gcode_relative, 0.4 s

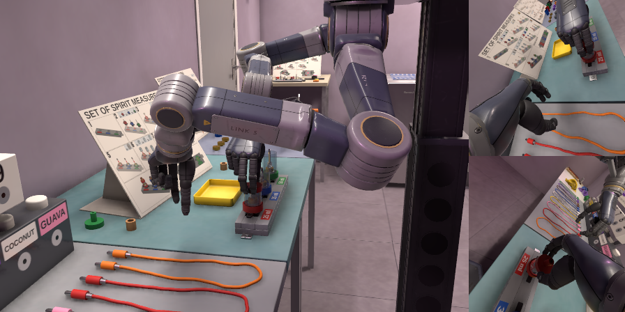R 299 196 99, 0 1 -100, 5 100 1, 37, tips 15 22 124, 24 73 125, 6 74 125, -10 41 57, -21 41 52. L 393 392 132, 0 1 -100, -50 87 0, 46, tips 15 -16 124, 24 -77 125, 6 -77 125, -10 -40 66, -22 -39 60. Base. Camera 98 1115 447, 24 -93 -28, -97 -24 -4

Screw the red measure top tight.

T1 G91 G1 X0.6 Y0.8 Z1.0 A0.1 B-0.3 C-30.0 S21.7
T1 M100 (ring) 0.4 1.7 -0.3
T1 M100 (little) -0.6 1.6 -1.6
